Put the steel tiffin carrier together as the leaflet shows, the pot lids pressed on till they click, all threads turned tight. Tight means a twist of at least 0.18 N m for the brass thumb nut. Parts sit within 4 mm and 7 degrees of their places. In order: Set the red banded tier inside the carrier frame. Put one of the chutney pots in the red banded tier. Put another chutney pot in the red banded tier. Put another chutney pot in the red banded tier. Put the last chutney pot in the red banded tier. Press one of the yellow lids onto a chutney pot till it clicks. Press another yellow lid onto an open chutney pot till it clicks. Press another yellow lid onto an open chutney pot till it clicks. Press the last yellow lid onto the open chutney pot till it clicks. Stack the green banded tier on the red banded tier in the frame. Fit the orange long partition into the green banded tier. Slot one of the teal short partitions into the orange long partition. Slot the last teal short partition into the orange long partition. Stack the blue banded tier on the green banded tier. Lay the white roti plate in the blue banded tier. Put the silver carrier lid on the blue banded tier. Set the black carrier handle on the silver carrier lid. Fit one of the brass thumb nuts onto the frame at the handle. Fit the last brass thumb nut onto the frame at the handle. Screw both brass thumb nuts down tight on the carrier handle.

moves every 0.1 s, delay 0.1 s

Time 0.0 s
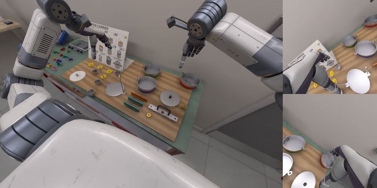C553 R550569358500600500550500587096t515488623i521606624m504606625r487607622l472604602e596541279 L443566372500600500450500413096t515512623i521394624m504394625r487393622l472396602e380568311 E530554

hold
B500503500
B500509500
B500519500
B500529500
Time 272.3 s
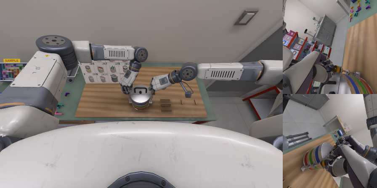C562 R515625324482595525404488476005t515537624i523556625m506557625r490540566l479539560e618552296 L476625323509595470578512561007t515464624i524442626m506443625r491460566l479461560e422556325 E500563

R498498502500484500500i502512502e499519498 L498496503500484500500
R499497502500473500500i502510502 L497495502500473500500
R498497501500461500500i500500499 L498496500500461500500i499501499
R499499501500449501500i499492498 L498500499500449500500e453507483
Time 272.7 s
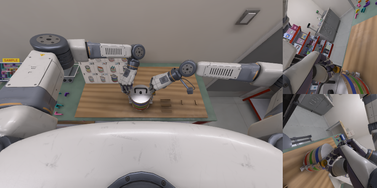C562 R515624324476595518416488447011t515537624i525567628m506557625r490540566l479539560e616558296 L476623322517595475555512583006t515464624i525442626m506443625r491460566l479461560e415557322 E500563

R498500502499440501500i498491498 L498501499500440499500
R498500503499436501500 L497501500500436499500
R497500502500433500500e436504546 L497501499500434499500
R497500501500434499500 L497500498500435499500
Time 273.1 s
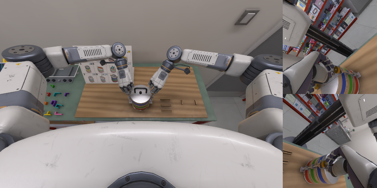C562 R515624323468595493482487403006t515536624i523558626m506557625r490540566l479539560e598563311 L476624323529596496476511596006t515464624i524443625m506443625r491460566l479461560e393560310 E500563

R498500501501436499500e434494535 L499499497500436499500e444493455
R499501500501438499500 L500499497500437499500
R500501501501446499500 L501499498501447499500
R500502501501458498500 L501501498501459499500
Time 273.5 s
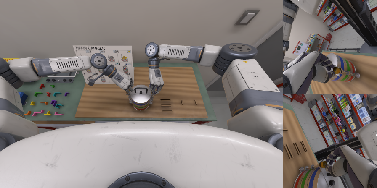C562 R514624323483595473558487420006t515536624i523558626m506557625r490540566l479539560e576561322 L475624324523596519413511549006t515464624i524443625m506443625r491460566l479461560e375557295 E500563

R500503502501468498500 L501502499501468499500e489485489
R500504501501481499500 L502503499500481499500
R500505500500501500500 L501503499500501499500
R501505500500518500500 L500505500500518500500e505516503
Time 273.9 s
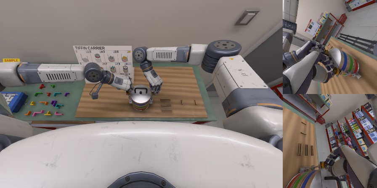C562 R514625323491595470577487438006t515537624i523558626m506557625r490540566l479539560e569561324 L475625323518595525404512525006t515464624i524443625m506443625r491460566l479461560e373553293 E500563

R502506500500530500500 L500506501500530500500e511520509
R503505501500542500500 L501505502499542500500
R503504501500552500500 L502505503499552500500t500501501
R503504501500560500500t501500501e557509475 L504504504499561500500e545513541
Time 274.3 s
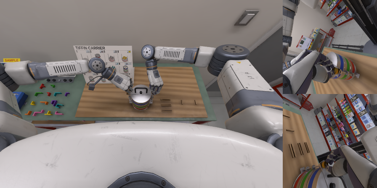C562 R515626324478595478537487408006t514537624i523557625m506557625r490540566l479539560e581565320 L475625324527595514428511568004t516462623i524443625m506443625r491460566l479461560e379560299 E500563

R502504500500564500500e562505467 L504504503499565500500t499503501e556507547
R501504500500568501500t501499501e565503460 L504505502499568500500t498504501e565503546
R500504500500568501500t502499500e563501454 L504505502498567500500t497505502e569498542
R498504500500566501500t502498500i500498499e555498453 L504505501499566500500t496505502e568493536
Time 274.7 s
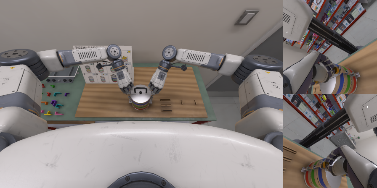C562 R515626324470595499466488407005t513538624i524559626m506557625r490540566l479539560e598565311 L475625323529595492493511599003t517461623i524442625m506443625r491460566l479461560e393561311 E500563

R499504501501564501500e546492457 L503505501499563500500t496506502i500501500e563492527
R499503502501555501500t502498501 L504504501499554501500t495507502e551494518
R500501503501543502500t503498501i499497500 L503502501499543501500t495508502e540497512
R499500504500534502500i498497500 L503501501499535501500t495508502e530492508
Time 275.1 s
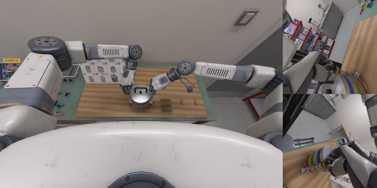C562 R515625324479595522408488462007t515536625i525559626m506557625r490540566l479539560e618561294 L475625323513595473568511572004t516461624i524442626m506443625r491460566l479461560e419557324 E500563

R499499504500523501500 L502501501499523500500t496508501
R500500503500512501500i498496499 L501500501499511501500t501499499
L500500501499503500500t503496499
Rt499501499 Li499502500
